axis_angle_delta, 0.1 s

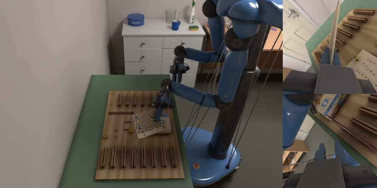R 283 -7 146, 15 76 -63, 72 -52 -46, 26. L 432 303 142, 32 88 -36, 55 -48 -69, 6. Base. Camera 525 1143 973, -1 -79 -62, -100 2 0

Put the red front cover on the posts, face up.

right position: 0.6 -6.1 0.3; rotation: -0.53 -0.56 0.63 16.5
left position: -3.5 -3.1 -0.7; rotation: 0.52 0.52 -0.67 21.9; gripper: 0.0
base: 0.0 0.0 0.0
